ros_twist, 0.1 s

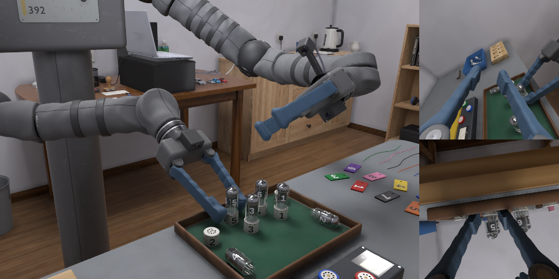R 605 196 29, 83 25 -50, -28 96 0, 34. L 635 257 181, 27 -94 -20, -77 -8 -64, 33. Camera 1081 -72 346, -85 41 -34, 43 90 1

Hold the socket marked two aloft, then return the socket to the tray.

right_twist: {linear: {x: -0.028, y: -0.012, z: 0.030}, angular: {x: 0.00, y: 0.00, z: 0.00}}
right_gripper: {position: 0.034}
left_twist: {linear: {x: 0.001, y: -0.044, z: -0.038}, angular: {x: 0.28, y: -0.55, z: -0.38}}
left_gripper: {position: 0.034}
